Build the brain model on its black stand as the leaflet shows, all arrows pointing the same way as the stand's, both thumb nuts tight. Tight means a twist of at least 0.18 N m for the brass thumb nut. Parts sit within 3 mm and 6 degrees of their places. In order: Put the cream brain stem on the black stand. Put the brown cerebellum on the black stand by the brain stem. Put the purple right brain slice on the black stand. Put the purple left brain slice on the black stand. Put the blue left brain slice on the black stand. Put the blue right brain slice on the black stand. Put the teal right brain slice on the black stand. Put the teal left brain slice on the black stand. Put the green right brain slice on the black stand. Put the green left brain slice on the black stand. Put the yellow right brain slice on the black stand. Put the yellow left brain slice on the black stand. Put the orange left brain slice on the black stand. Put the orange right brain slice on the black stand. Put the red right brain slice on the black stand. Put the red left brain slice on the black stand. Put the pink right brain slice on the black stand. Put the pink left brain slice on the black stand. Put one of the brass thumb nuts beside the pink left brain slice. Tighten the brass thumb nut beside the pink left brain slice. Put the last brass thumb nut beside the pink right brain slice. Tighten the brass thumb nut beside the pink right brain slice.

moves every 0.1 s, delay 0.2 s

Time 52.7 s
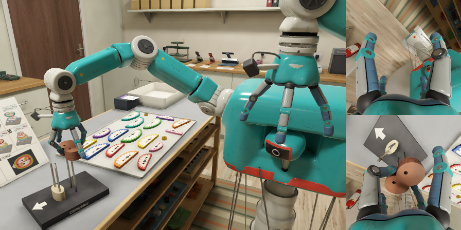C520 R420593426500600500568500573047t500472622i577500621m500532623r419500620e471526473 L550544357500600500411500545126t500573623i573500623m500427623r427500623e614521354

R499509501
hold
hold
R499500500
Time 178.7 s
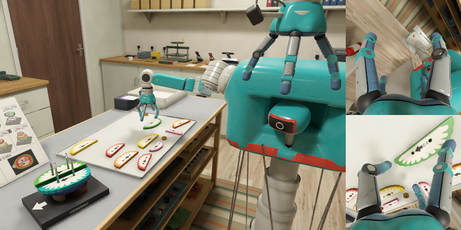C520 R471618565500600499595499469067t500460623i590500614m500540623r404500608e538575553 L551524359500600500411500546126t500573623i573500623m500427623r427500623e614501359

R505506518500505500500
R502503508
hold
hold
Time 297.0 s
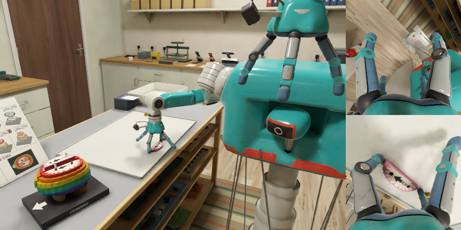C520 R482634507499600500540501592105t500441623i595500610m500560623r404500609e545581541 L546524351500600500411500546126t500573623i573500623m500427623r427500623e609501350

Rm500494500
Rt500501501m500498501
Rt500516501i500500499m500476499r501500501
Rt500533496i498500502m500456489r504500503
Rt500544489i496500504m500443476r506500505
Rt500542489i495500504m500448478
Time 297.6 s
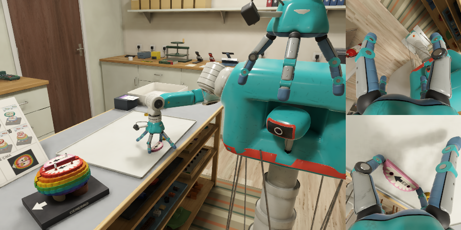C520 R482633507500600500540500592096t500444623i594500610m500553623r404500609e545581541 L546524351500600500411500546126t500573623i573500623m500427623r427500623e609501350

Rt500539491i495500504m500452482r505500504
Rt500532494i495500504m500459488r505500504
Rt500524498m500469494r506500504
Rt500517499i497500502m500477497r506500504
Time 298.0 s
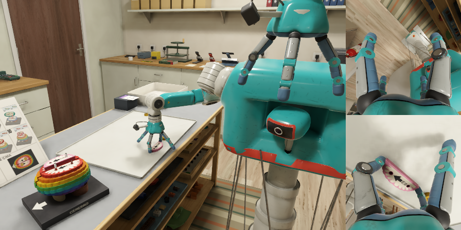C520 R482634507500600500540500592089t500447623i589500615m500549623r410500613e545581541 L546524351500600500411500546126t500573623i573500623m500427623r427500623e609501350

Rt500513500m500483499
R499497501t500517499m500478497r504500502
R499486501t500520499i499500501m500473496
R495473494t500522498m500470495r503500502
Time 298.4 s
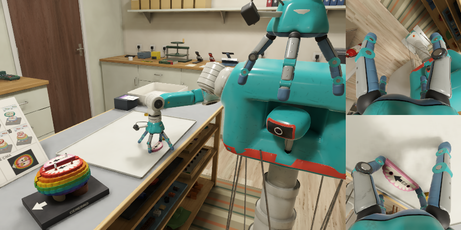C520 R482634507500600500540500592090t500446623i585500618m500549623r416500618e545581541 L546524351500600500411500546126t500573623i573500623m500427623r427500623e609501350

R489464483500501500500t500523498m500468494r504500502e477493504
R481464470500502500500e458499499
R474470459500503500500i501500499r502500501e441499494
R470476452500504500500i501500499r502500501e431488492
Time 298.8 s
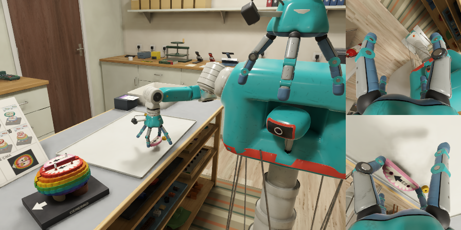C520 R480623504500600500541500591090t500446623i584500618m500549623r419500620e539579543 L546524351500600500411500546126t500573623i573500623m500427623r427500623e609501350

R469478450500505500500e428478487
R469478450500505500500e430472481
R469478450499506500500e434470473
R469479450499506500500e440467469
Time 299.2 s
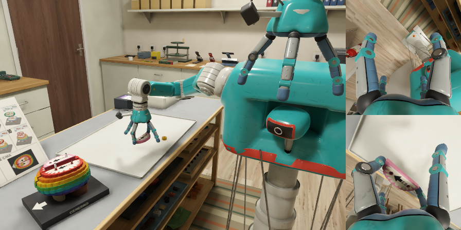C520 R467611485500600501546499589090t500446623i581500620m500549623r422500621e510574541 L546524351500600500411500546126t500573623i573500623m500427623r427500623e609501350

R469480449499506500500e446468464
R469482450499507500500t500533494m500456487e452472458
R469484451499507500500t500542489m500446477e459473457
R470486451499506500500t500543488m500445475e465475454
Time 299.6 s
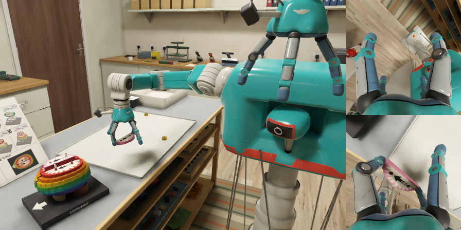C520 R453602464500600501553499585090t500446623i580500620m500549623r423500622e483561528 L546524351500600500411500546126t500573623i573500623m500427623r427500623e609501350

R470488451500505501500e469469452
R472490456500504501500e477461456
R478493468499503501500
R484496478499503501500
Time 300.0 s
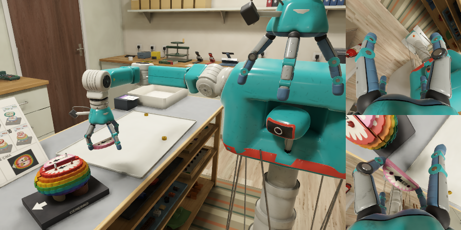C520 R440596442501600501561499579089t500447623i580500620m500549623r423500622e466549509 L546524351500600500411500546126t500573623i573500623m500427623r427500623e609501350

R487498482499502500500e494483479
R486498482499502500500e493500481
R485498481499502500500
R482499474499502500500
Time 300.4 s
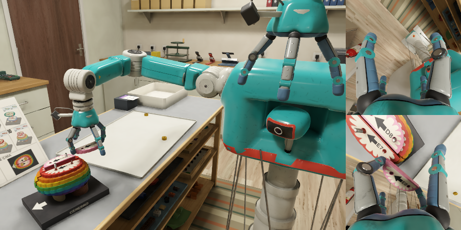C520 R432594431501600501564499576089t500447623i580500620m500549623r423500622e461538497 L546524351500600500411500546126t500573623i573500623m500427623r427500623e609501350

R478499467499503500500
R481499469500502500500
R487499477
R493499489
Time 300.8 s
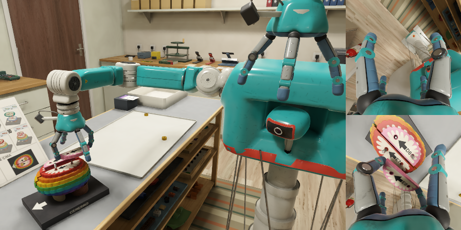C520 R424593419501600500567500574089t500447623i580500620m500549623r423500622e456549484 L546524351500600500411500546126t500573623i573500623m500427623r427500623e609501350

R497500498
hold
hold
hold
